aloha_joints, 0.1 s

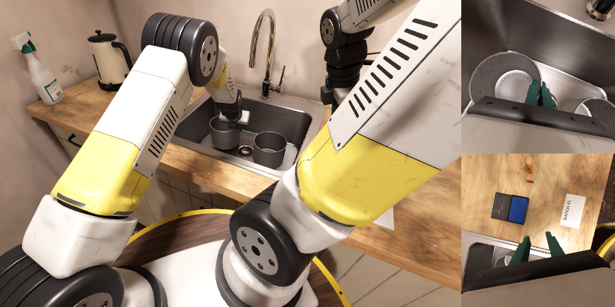R joints -25 -13 -55 128 -42 58 102, 300 -455 1054, -9 -26 -96, -94 34 0, 39. L joints -46 62 -13 82 9 8 -2, 681 -312 836, 47 -32 -82, -56 -83 1, 6. Camera -57 -29 1408, 70 -23 -68, -32 -95 0
[-0.800, 1.087, -0.226, 1.429, 0.157, 0.133, -0.043, 0.06, -0.433, -0.235, -0.968, 2.240, -0.729, 1.019, 1.785, 0.35]

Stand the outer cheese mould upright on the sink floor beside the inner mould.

[-0.798, 1.112, -0.227, 1.411, 0.158, 0.123, -0.041, 0.00, -0.434, -0.235, -0.968, 2.239, -0.728, 1.019, 1.785, 0.35]
